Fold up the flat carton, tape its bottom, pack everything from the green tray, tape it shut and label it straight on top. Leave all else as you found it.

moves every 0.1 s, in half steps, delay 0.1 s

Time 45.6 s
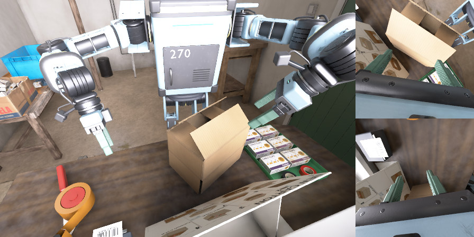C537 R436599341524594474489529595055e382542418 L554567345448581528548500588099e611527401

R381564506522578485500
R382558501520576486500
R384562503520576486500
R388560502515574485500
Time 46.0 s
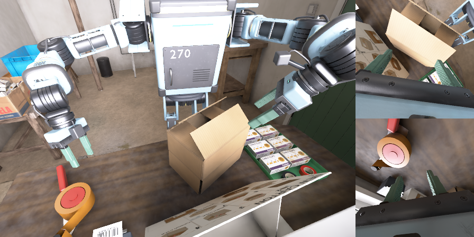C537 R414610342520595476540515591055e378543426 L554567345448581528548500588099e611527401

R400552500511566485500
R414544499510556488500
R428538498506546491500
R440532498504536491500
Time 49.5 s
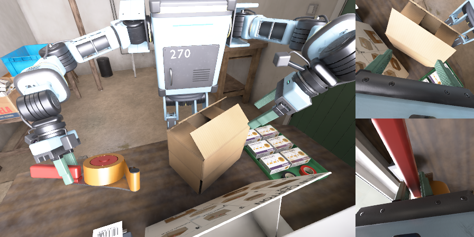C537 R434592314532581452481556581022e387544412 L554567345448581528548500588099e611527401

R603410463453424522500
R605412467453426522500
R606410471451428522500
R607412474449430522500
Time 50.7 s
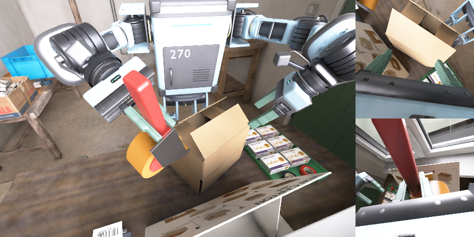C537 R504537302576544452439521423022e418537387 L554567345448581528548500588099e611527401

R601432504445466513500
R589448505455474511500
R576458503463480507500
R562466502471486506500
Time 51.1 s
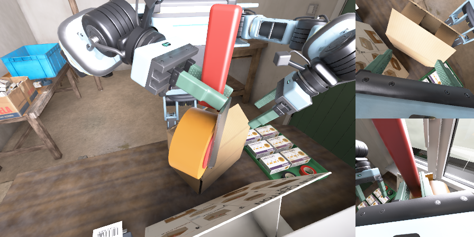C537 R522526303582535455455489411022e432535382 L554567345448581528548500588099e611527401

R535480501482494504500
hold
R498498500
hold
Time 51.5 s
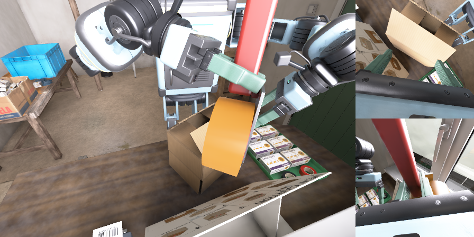C537 R529522303583532455459479411022e435534381 L554567345448581528548500588099e611527401

hold
B498503496
B494509488
B490515479
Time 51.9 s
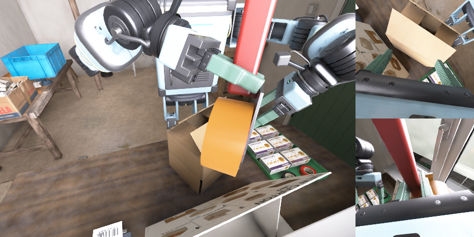C537 R528523303583532454459479411022e435534383 L553567345449581529549500587099e611527401

B486521472
B483526465
B481530459
B479533455
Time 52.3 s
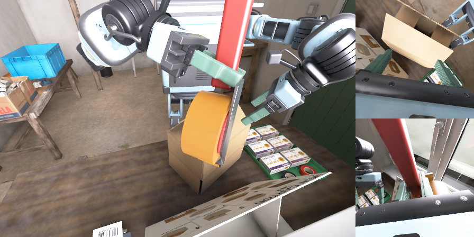C537 R521522310578532447451479415022e436534400 L550567350451581533557500582099e613527399

B477536452
R502498502 B477537450
B477537450
B478535452
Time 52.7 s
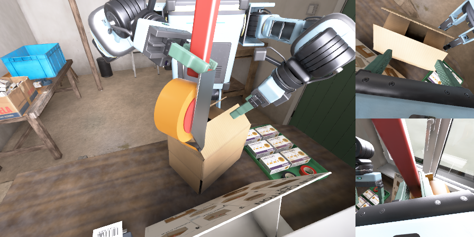C537 R512522322570532436439479424022e441534423 L546567357457581540568500573099e616527397

B479534454
B481531458
B483526464
B486521470
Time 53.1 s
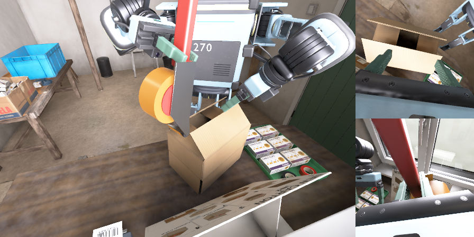C537 R505522335560532426429479433022e448534442 L544567364463581546578500563099e618527394

B489516478
B493510486
hold
hold
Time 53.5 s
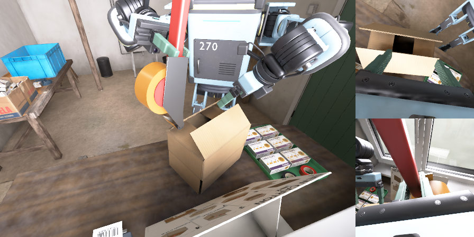C537 R502522339556532424425479437022e451534449 L543567367465581547581500559099e618527393

hold
hold
hold
hold
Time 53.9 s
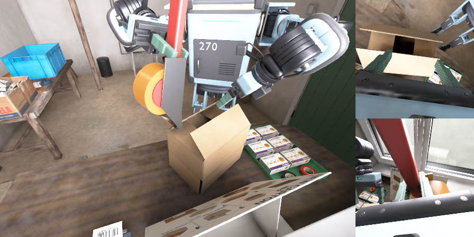C537 R502523339556532424426479437022e450534449 L542567367465581547581500559099e618527393

hold
hold
R491534496495502505500 L495504507495470495500
R484568491492502510500 L493508514490442490496
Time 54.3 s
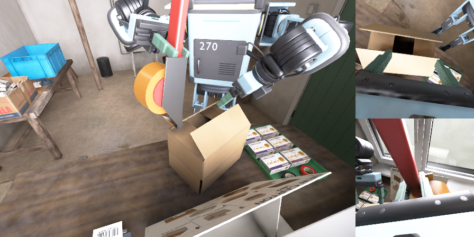C537 R502523339556531423426479437022e450536449 L542567367464581546579500561099e621527393

R484580493496502509500 L495508517488428490500e585480507
R494564499 L493506516488426492500e574472512
R503550505504500497500 L493506516491428498500e562472514
R510538508506498491500 L493508518495430503497
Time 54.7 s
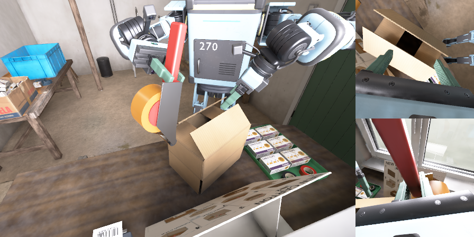C537 R499539337554532422426474438022e449544451 L541569370453587517538502592095e637522395

R509514506505498493500 L495504515495434507500
L496504513496440509500
R502498502 L496504511496444511500
L496504511497446515500e514482507
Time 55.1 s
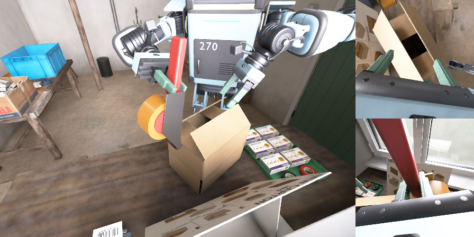C537 R501542338556532424425479437022e450546452 L540571373447584490492507599092e644518398

L495502513499450516500
L498502511499456516500
L500502508499460516500
L498500509497462517500
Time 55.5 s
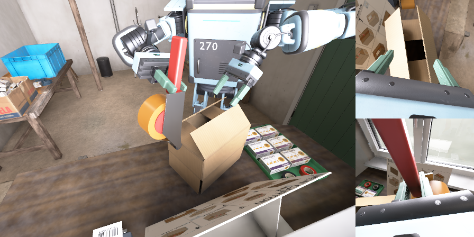C537 R501543338556532424425479437022e450546452 L539571375445578469457505590092e645517398

L498500509497466517500
L498502509499470515500
L499500504500480510500
hold
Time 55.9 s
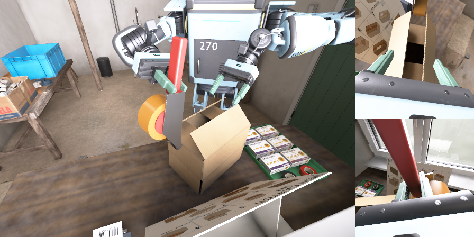C537 R501543338556532424425479437022e450546452 L539572377446571455436500577092e645522398

hold
R501534504501500494500 L505534505e502514500
R499572506504500487500 L510568510e504534499
R498588502506500489500 L508576511e502544498
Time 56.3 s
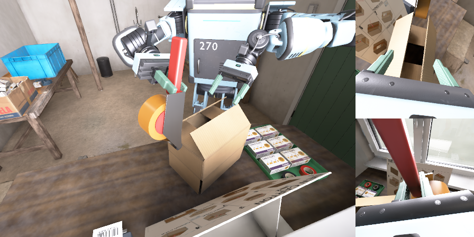C537 R501548339557531424425482436022e450551453 L539576378446571455436500576092e645525397

R496572499505500493500 L503560505e500538498
R498566498503500495500 L500550502e496532499
R498566498504500497500 L502552502e496532501
R500550500504500497500 L502552502e496532501
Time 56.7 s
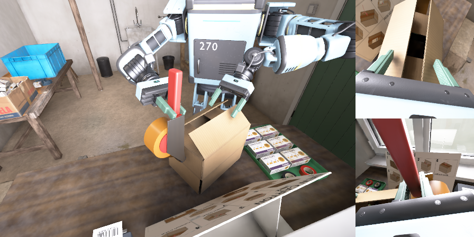C537 R500566338559531425424490436022e453559454 L540590379446571454436500577093e644533397

R503532505 L502548500e494530501
R512518510 L502538500e496520499
R517504513
R515498511
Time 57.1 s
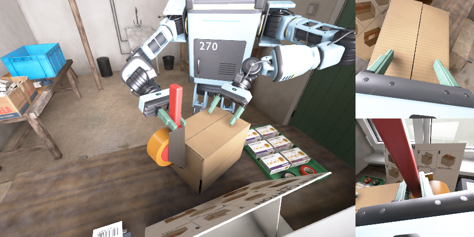C537 R501571340558531425424488436022e452562456 L540595379445570454436500577092e644536397

hold
hold
hold
R504496499 L502514502
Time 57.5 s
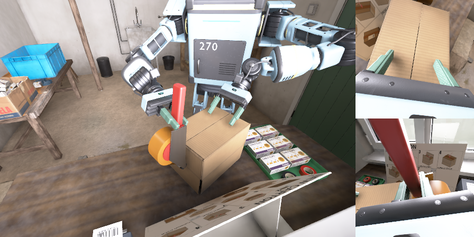C537 R502571340558531424424488436022e452562456 L540595379445570454436500577092e644536397

R502492500 L502516502
R504474501
R507456503502500498500
R509446504500500498500
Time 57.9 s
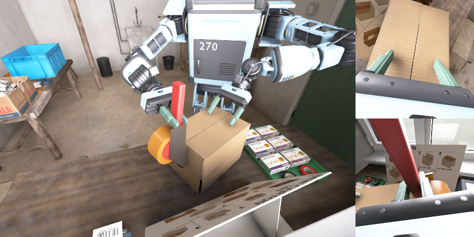C537 R502567340558531424424488437022e451560456 L540595379445570454436500577092e644536397

R509444506500498500500
R507444507500498500500e487466496
R509444506
R509448506500500500500
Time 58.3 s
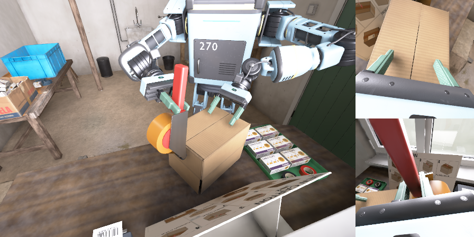C537 R503556341557531424424485437022e449554455 L540595379445570454436500577092e644536397

R514454509498500500500
R519464513496498503500
R524476518496498503500
R527484521496498503500
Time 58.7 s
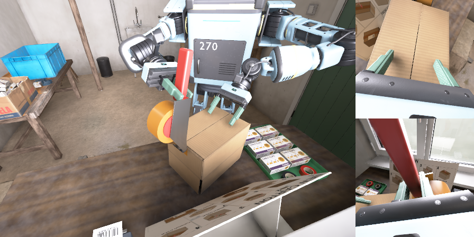C537 R506549344556530423425479437023e447550455 L540595379445570454436500577092e644536397

R529490525497500505500
R534496528495500505500 L502516500
R539498531497498505500
R541506533497498507500e495502505
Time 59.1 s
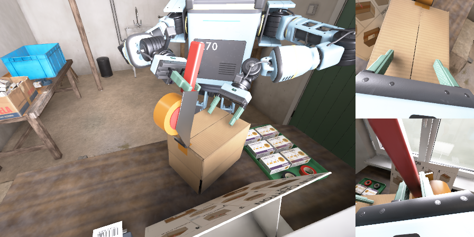C537 R513547349554528421426471439023e445550457 L540595379445570454436500577092e644536397

R539510533496500509500
R539510533494500509500
R544510534493500507500
R546510536493500507500
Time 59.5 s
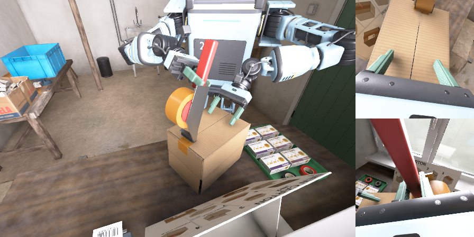C537 R521548357552528419429462441022e445553458 L540595379445570454436500577092e644536397

R546510538494500509500
R546510536493500507500
R544510534493500507500
R527506521
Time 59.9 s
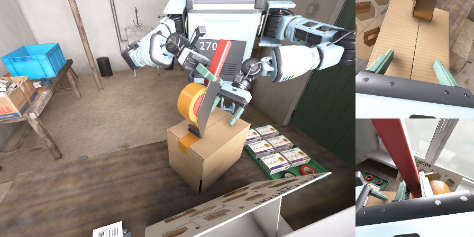C537 R531549365550527418432452444022e448558458 L540595379445570454436500577092e644536397

R509504506
hold
hold
L508478500503504493500
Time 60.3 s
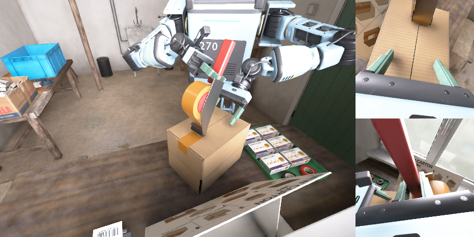C537 R532549366550527418433452444022e449559458 L540595379445570454436500577092e644536397

L514444497502510489500
L510436480498526482500
L508460468498542472500
L509478465496548470500
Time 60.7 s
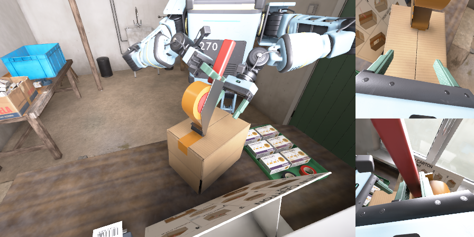C537 R532549366550527418433452444022e449559458 L543585376447577463451508587092e646523398

L513486471497550474500
L515494481498550480500e495464503
L514496487501550484500
L513500491503550485500
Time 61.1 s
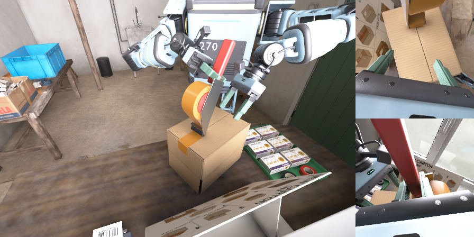C537 R532549365550527418433452444022e449559457 L545583371450584481487514598092e645515398

L509502494504554489500
L508506498507558493500
L508506500511560494500
L505510497516564497500
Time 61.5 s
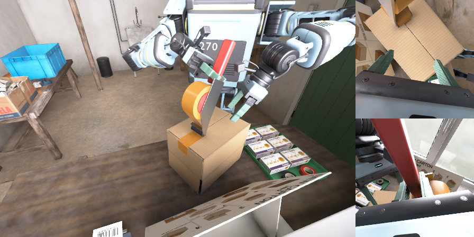C537 R532549365550527418433452444022e449559457 L547583370453588510534507594092e643521397

L503516493519568502500
L502524489520564510500
L501530485519560515500e426550488
L501538485515544513500e433540493
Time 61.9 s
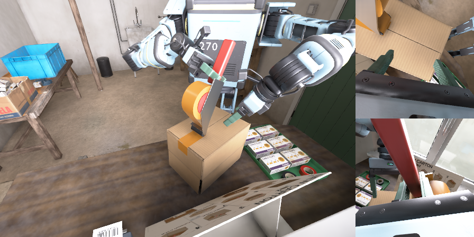C537 R532549365550527418433452444022e449559457 L548587368458582540569500572092e630532394

R500504500 L500542490507522507500e455532499
R515506513498500502500 L501544494502508502500
R537510531493500507500 L499542496
R551514543493500507500 L502532500
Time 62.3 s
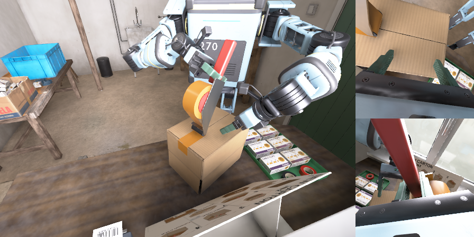C537 R535550368549526417434448445022e450561457 L547595366460578548577500564092e622538394

R556512544493500507500
R553514540493500507500
R553514540493498507500
R553514542495498507500e531520490
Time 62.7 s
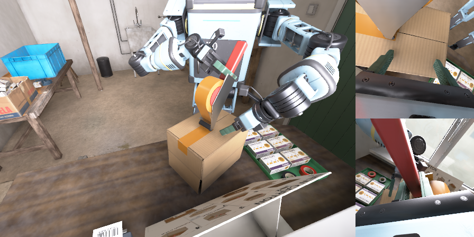C537 R548552379547524415440438450022e456567456 L547595366460578548577500564092e622538394

R553512542495500505500e534520487
R555512542495500505500
R555512542495500507500
R553512542495500507500
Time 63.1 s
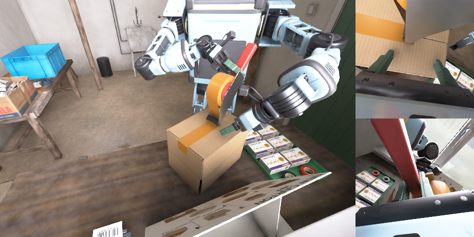C537 R558555388545522413444432453022e464571453 L547595366460578548577500564092e622538394

R553514542493500507500
R553514540493498507500
R553514540493498507500
R553514540493500507500
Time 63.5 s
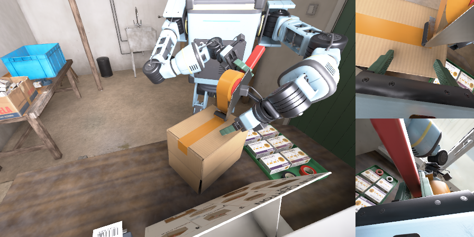C537 R571558398543520412451423459022e474575452 L547595366460578548577500564092e622538394

R551514541493500507500e550512494
R549514539493500507500e546510495
R546514536493500507500e544510495
R539514531493500507500
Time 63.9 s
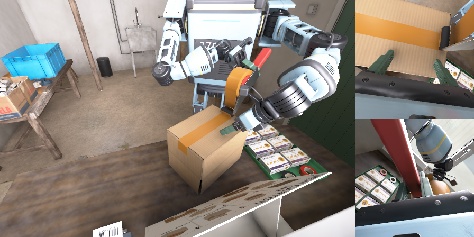C537 R581561407541517411456418464022e485578450 L547595366460578548577500564092e622538394

R531512524495498507500
R526514517497498505500
R521512514493500507500
R519514515492500510500
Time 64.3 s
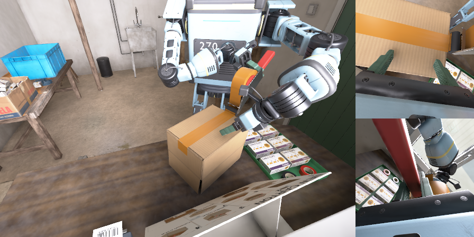C537 R586564411541516410459415466022e491580451 L547595366460578548577500564092e622538394

R515516511490500510500
R512518510490500510500
R512518510490500510500
R511520506492500512500
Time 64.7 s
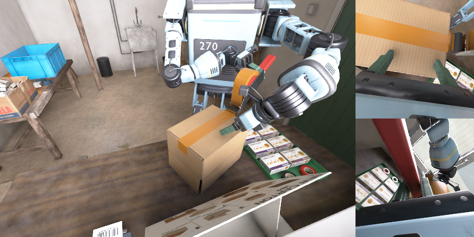C537 R589568414540513409465411472022e494581451 L547595366460578548577500564092e622538394

R507524503492500512500
R502526500492498510500
R497524496492498510500e491496498
R497518495493500507500e493496497
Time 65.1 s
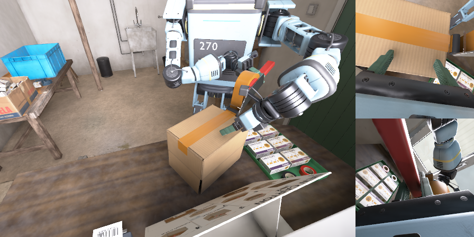C537 R590573414540511409472407476022e493581452 L548595366460578548577500564092e622538394

Re500498498
hold
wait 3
R499498496
R499498494
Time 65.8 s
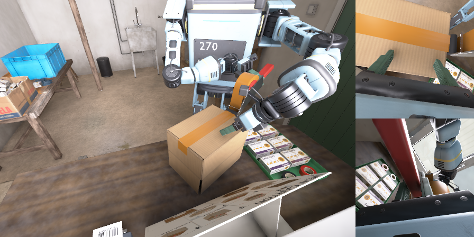C537 R589574414539511409473406477022e493581451 L548595366460578548577500564092e622538394

hold
hold
R497516496497500505500
R495532495
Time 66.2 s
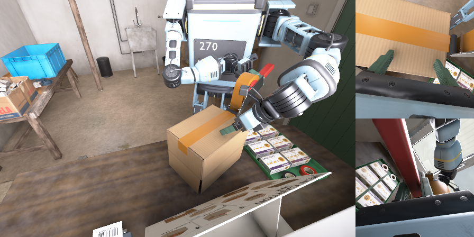C537 R589575414540511409473406477022e493581452 L548595366460578548577500564092e622538394

R495544493
R495550493e492510510
R497552495e494510509
R495546495e494510509
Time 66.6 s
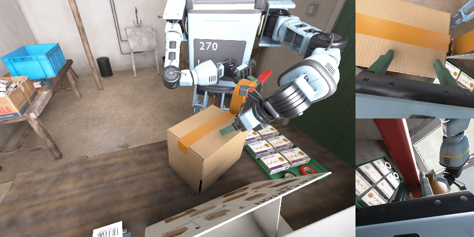C537 R589584413540511409472407477022e491584454 L548595366460578548577500564092e622538394

R490520490502500498500e489504506
R482490483508500490500e484496499
R480472482512500487500e481490496
R480470482512500487500e481490496
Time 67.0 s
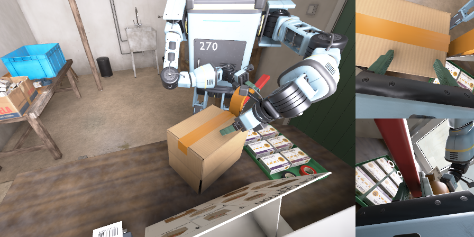C537 R587586412540513409466410472022e488584455 L548595366460578548577500564092e622538394

R482470481510502488500e483490495
R482470483510502488500e485492495
R482468483512500487500e483492495
R482470483511500485500e483492495
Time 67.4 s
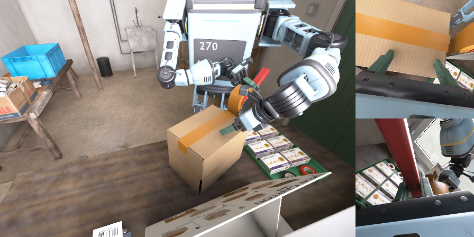C537 R583579408542518411455419462022e484583455 L548595366460578548577500564092e622538394

R482472483511500485500e483490495
R482476481512500487500
R480474480510500488500
R478476480510500488500
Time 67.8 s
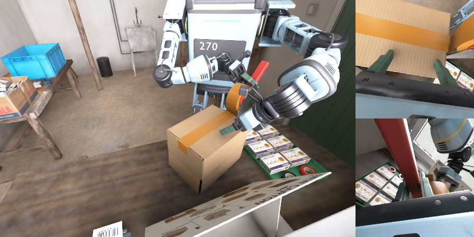C537 R580574405544521413448427456022e481581454 L548595366460578548577500564092e622538394

R478478480510500488500
R477478478508500488500
R477478478508500490500
R477478478508500490500
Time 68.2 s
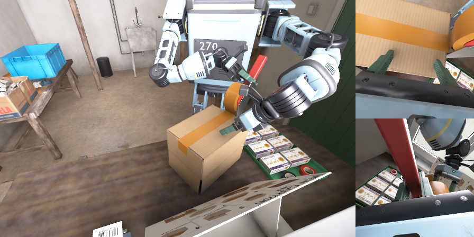C537 R575569402547524415440438450023e476580455 L548595366460578548577500564092e622538394

R485486485
R495494495 L504518497
R509494504 L510490490
R517488515e518494488 L517456482
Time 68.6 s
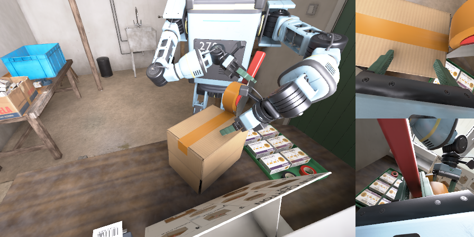C537 R573567400548525416437443447023e476579454 L548595366460578548577500564092e623538394

R513470524e515486485 L518424478
R502454530e507480486 L518422480
R486440531500500500500e501476484 L512456489
R477430529e498470480 L503486495
